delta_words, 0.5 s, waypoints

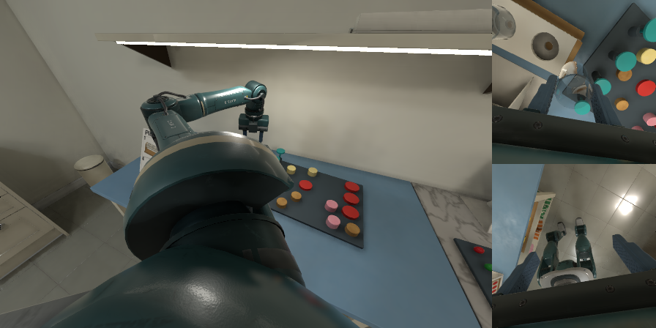R 321 167 -137, 0 100 0, 25 0 -97, 110. L 28 363 594, -2 100 6, 99 2 -10, 50. Base. Head 75 39. Camera 571, 0 62 78, 100 0 0

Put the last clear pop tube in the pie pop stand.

R right 0 L left 59 down 11 away 38 cw 1 close 7 B500500500 E499500
